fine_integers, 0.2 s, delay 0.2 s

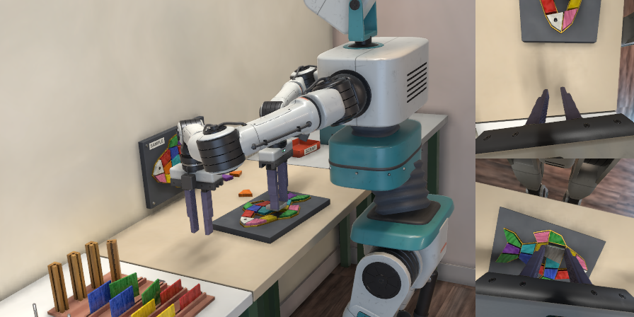R 312 47 62, -1 1 -100, -4 100 1, 50. L 399 312 75, 0 -1 -100, -100 -3 0, 31. Base. Camera -524 1591 751, 50 -81 -30, -86 -51 -8
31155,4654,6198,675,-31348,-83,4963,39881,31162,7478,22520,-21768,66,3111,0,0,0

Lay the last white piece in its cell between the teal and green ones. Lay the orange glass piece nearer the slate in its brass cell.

31043,5215,5564,502,-31443,-206,4370,39965,31414,7472,23139,-21213,-48,3111,2,-3,-2
